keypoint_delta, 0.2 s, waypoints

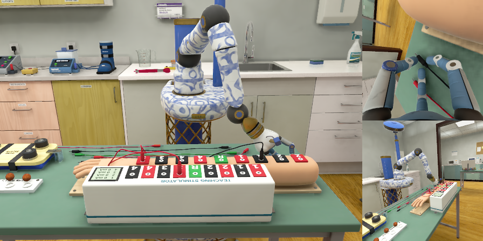R 366 480 875, 71 69 -15, -67 72 15, 22, tips 0 -20 147, 17 7 145, -17 7 146. Base. Camera 1297, -1 34 94, 100 2 0

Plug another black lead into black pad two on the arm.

R501507500503497499497503500t500502500i496502501m504502501 B500500500
